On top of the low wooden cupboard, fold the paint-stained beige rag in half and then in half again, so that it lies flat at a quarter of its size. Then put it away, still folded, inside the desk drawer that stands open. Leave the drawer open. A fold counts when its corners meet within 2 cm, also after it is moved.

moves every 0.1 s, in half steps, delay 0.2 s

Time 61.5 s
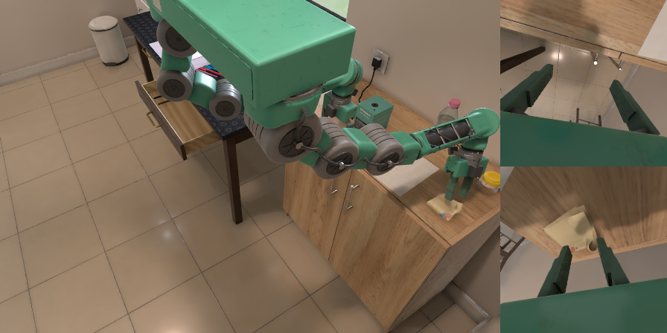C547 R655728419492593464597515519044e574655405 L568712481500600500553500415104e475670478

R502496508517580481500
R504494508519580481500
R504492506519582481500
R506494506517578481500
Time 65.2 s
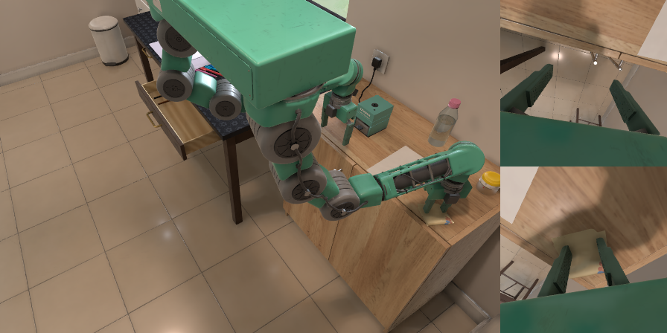C547 R640738415500600500599500511044e549680388 L568712481500600500553500415104e475670478

R459504480500460500500
R455504477500480500500
R463504480
R475496485
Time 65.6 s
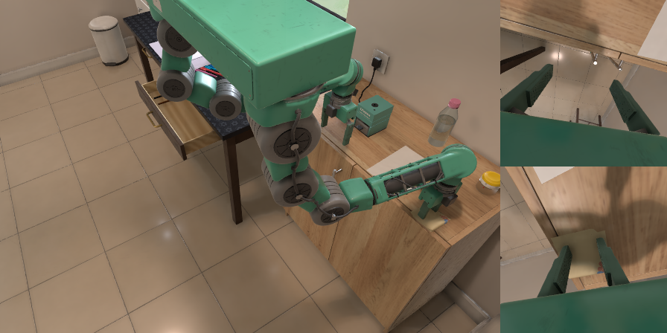C547 R633738412500600501586499550044e542683386 L568712481500600500553500415104e475670478

R483480491498500502500
R485466491500500498518
R483460489503502484500
R475470481504506470500
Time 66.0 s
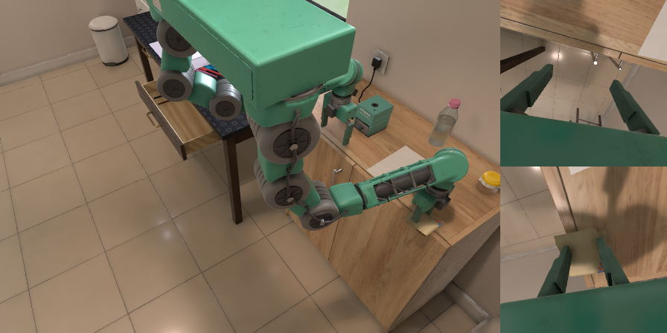C547 R627737409500600500585500553044e536684384 L568712481500600500553500415104e475670478

R471486480507508457500
R471494480509510447500
R473496480511510443500
R471494480511510443500
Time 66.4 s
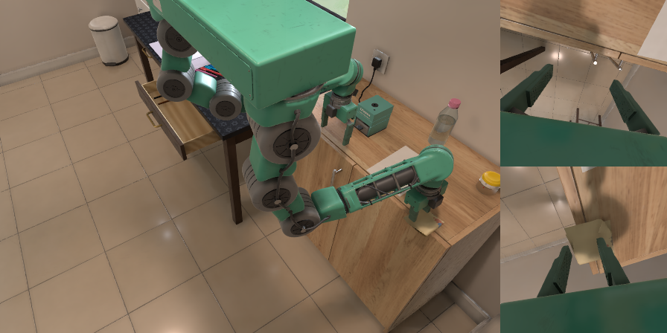C547 R623731406519598503585482550047e522687380 L568712481500600500553500415104e476670478

R471494480511510443500
R475494481511512441500
R483494483511512441500
R496500494511508447500
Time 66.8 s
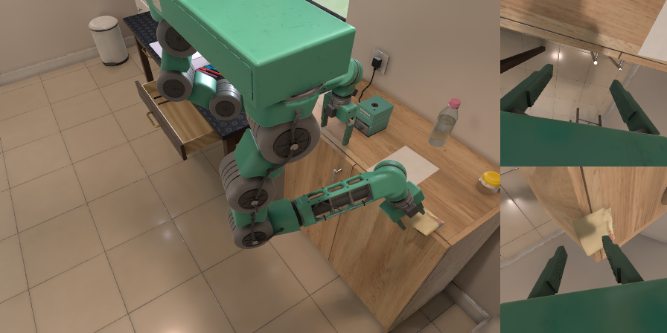C547 R617730401555583507574447542062e492686371 L568712481500600500553500415104e476670478

R519518513510504463500
R540534528507502478500
R550536533505500488500
R544530527504500492500
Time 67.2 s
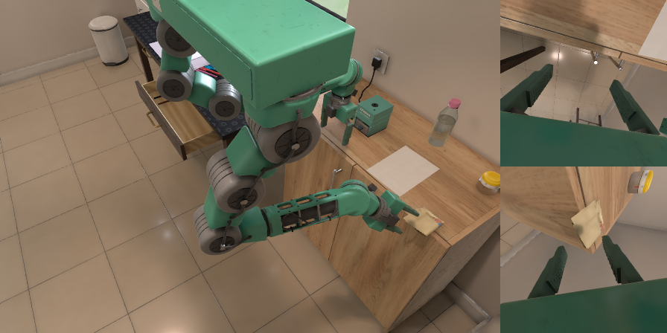C547 R616730400580559508554422533062e477680365 L567712481500600500553500415104e475670478

R529522518
R517514511
hold
hold
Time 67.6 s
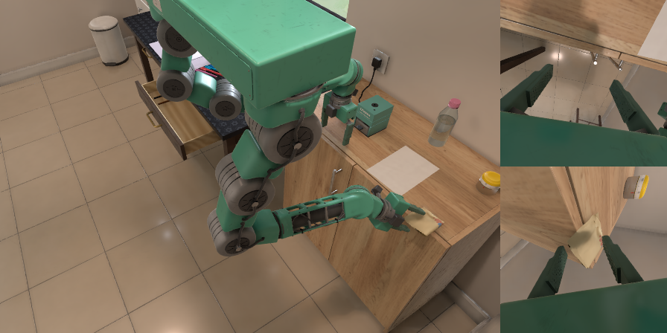C547 R624736406584553509549418530062e485684366 L568712481500600500553500415104e475670478

hold
R500500500500500500460
R500500500500500500460
R500500500500500500460
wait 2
R500500500500500500460
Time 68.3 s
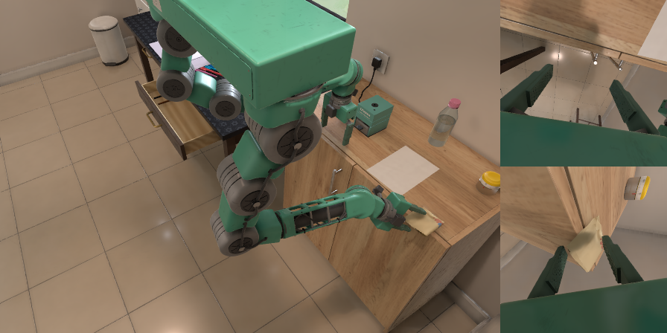C547 R625737406584553509549418530062e486685367 L568712481500600500553500415104e475670478

R500500500500500500460
R500500500500500500460
R500500500500500500466
hold
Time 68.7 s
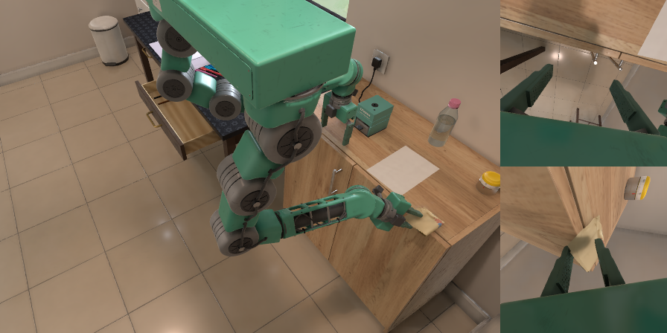C547 R625737406584553509549418530034e486685367 L568712481500600500553500415104e475670478

hold
hold
hold
hold
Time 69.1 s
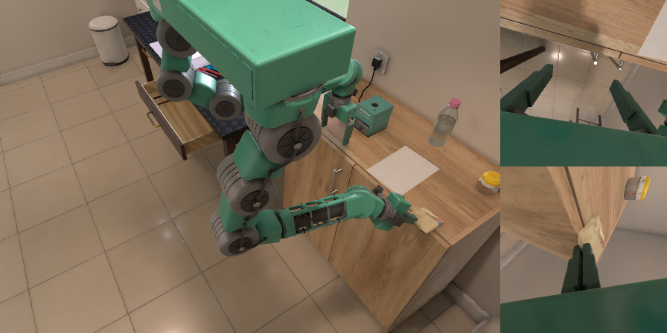C547 R625737406584553509549418530002e486685367 L568712481500600500553500415104e475670478

R498496498
R496484498
R490466495
R481444491
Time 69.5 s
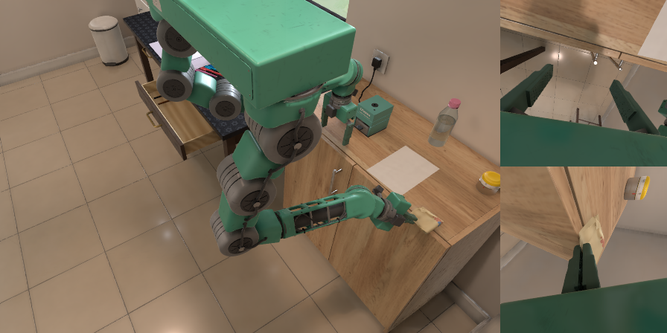C547 R625737406584553509549418530002e486685367 L568712481500600500553500415104e475670478

R471436490500506502500
R463450488500520506500
R461470484501536510500
R463484482501546514500
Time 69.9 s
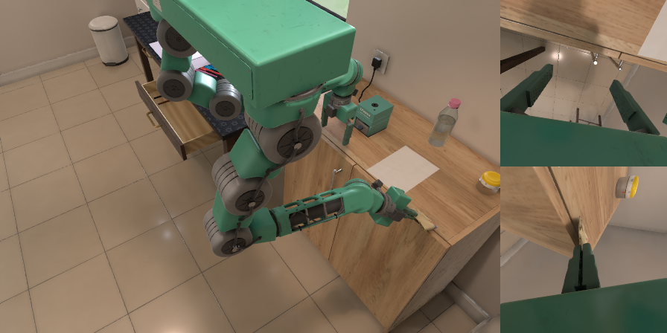C547 R622727405584554508550418530002e481682364 L568712481500600500553500415104e475670478

R463490482501552516500
R457496485501556516500
R451500485499558516500
R447504487499556516500
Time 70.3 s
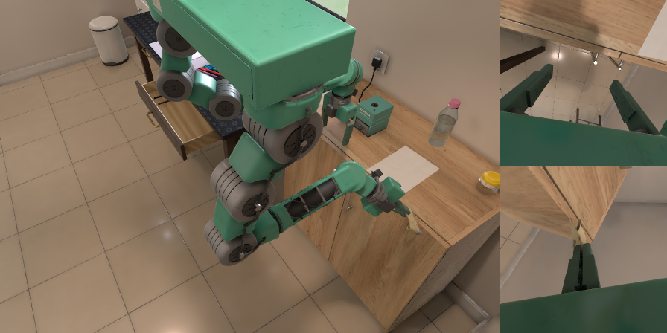C547 R614723401578561485563423513002e485682359 L568712481500600500553500415104e475670478

R445502487501556516500
R443502487501556516500
R441502489501558518500
R441502491501556518500
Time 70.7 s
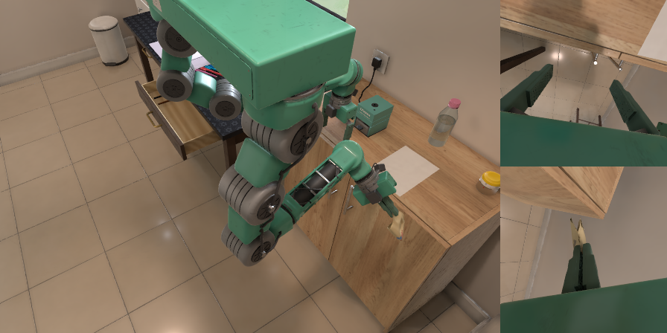C547 R603723399560568459570430487002e495685361 L568712481500600500553500415104e475670478

R444502493501554516500
R448502495501548514500
R456502499501542512500
R472502500501528510500
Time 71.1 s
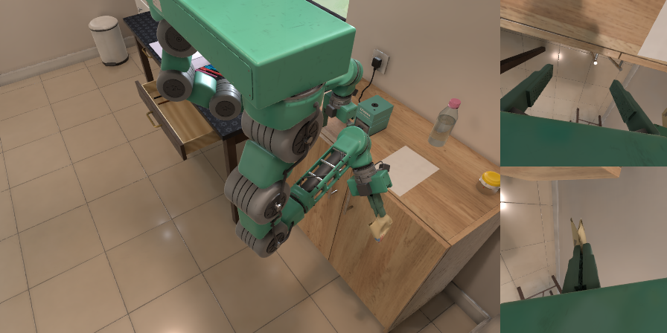C547 R591723396533574441567438460002e503687368 L568712481500600500553500415104e475670478

R484502499500516506500
R492500498500508502500
hold
hold
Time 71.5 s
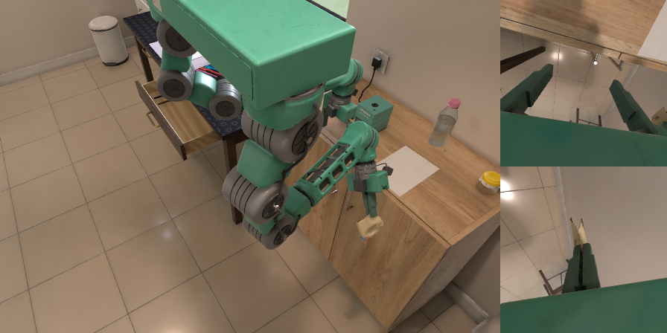C547 R585723396515576436561442446002e507685372 L568712481500600500553500415104e475670478

hold
hold
hold
hold
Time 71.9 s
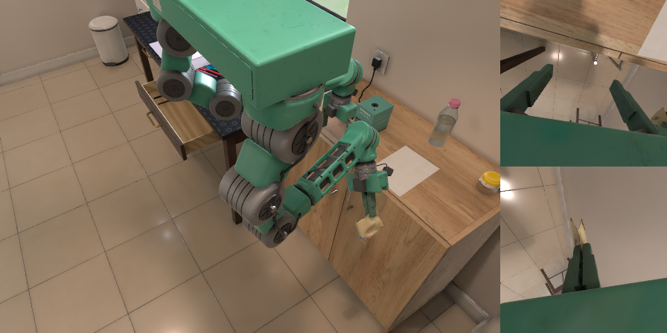C547 R584723396514576436560442445002e507684372 L568712481500600500553500415104e475670478

B500502502
B500506508
B500512516
B500518524
B500524532
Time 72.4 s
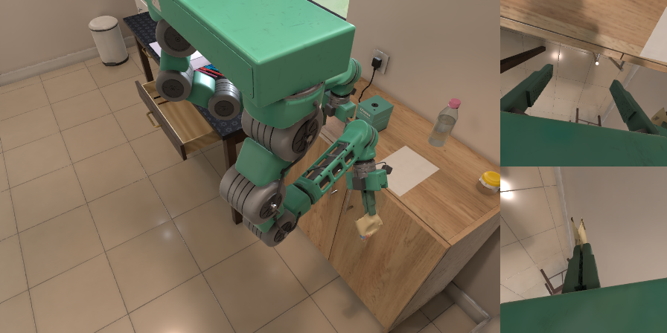C547 R584723399515576436561442446002e507684373 L566712483500600500554500416104e474670479

B500529538
B499534546
B499538552
B499543558
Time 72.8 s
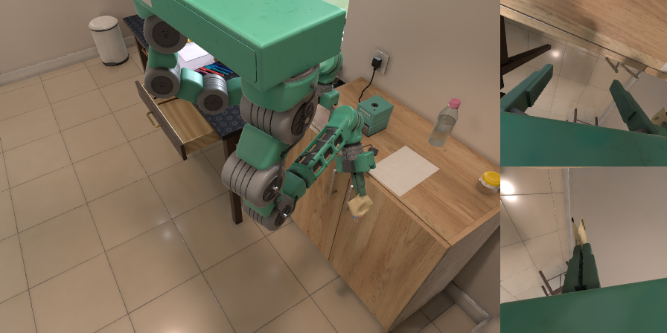C547 R581723419522576438566442453002e507684384 L554712501500600500563500422104e464670487

B498547562
B498551568
B498554572
B497556576
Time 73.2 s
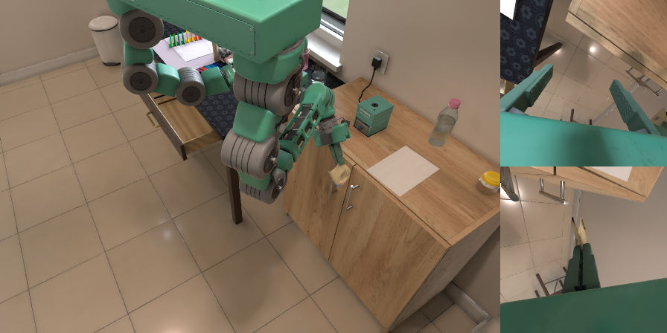C547 R569723454533576443574442466002e503684404 L527712529500600500576500435104e443670498

B497558578
B497560580
B497560580
B496561582
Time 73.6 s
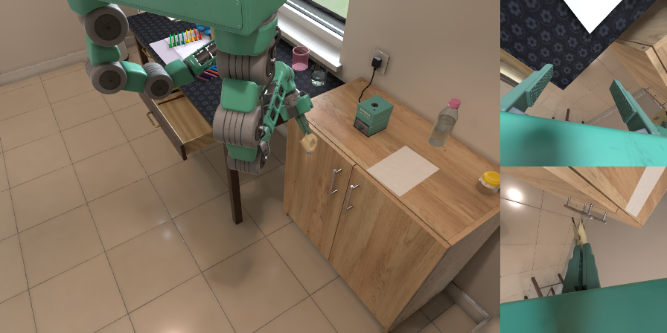C547 R545723493545576453580442484002e493684429 L487712557500600500589500455104e413670507

B496561582
B497560580
B497559579
B497556575
